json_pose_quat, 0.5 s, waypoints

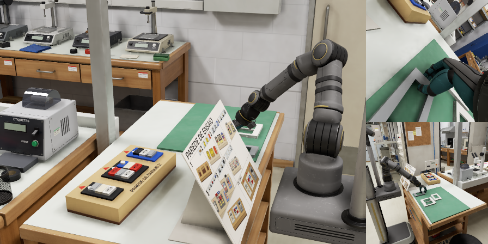R 405 -233 21, 0 0 -100, 100 2 0, 19, tips 13 24 104, 17 55 105, 3 55 105. Base. Camera 12 1375 793, 31 -87 -38, -94 -33 0
{"arm": {"position": [0.405, -0.233, 0.021], "rotation": [0.000, 0.699, 0.715, -0.003], "gripper": 0.019, "thumb": [0.013, 0.024, 0.104], "index": [0.017, 0.055, 0.105], "middle": [0.003, 0.055, 0.105]}, "base": [0.000, 0.000, 0.000]}

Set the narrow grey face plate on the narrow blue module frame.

{"arm": {"position": [0.405, -0.233, 0.036], "rotation": [0.000, 0.699, 0.715, -0.004], "gripper": 0.004, "thumb": [0.015, 0.041, 0.098], "index": [0.017, 0.042, 0.102], "middle": [0.004, 0.048, 0.103]}}
